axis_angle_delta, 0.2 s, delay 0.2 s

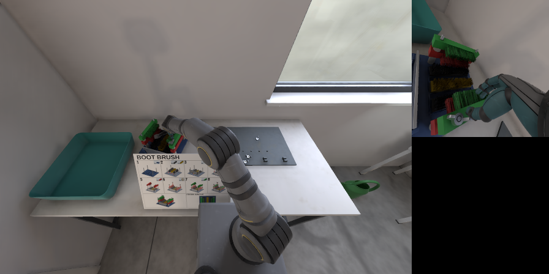R 535 353 145, 0 0 -100, 95 31 0, 33, tips 17 19 104, 20 64 105, 5 64 105. Base. Head 0 50. Camera 17 160 748, 64 0 -77, 0 -100 0

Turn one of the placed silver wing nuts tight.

position: -2.8 -0.4 -0.1; rotation: 0.00 -0.01 1.00 8.2; gripper: 3.6; thumb: -0.6 -0.2 0.0; index: 0.0 0.0 0.0; middle: 0.0 0.0 -0.1
base: 0.0 0.0 0.0
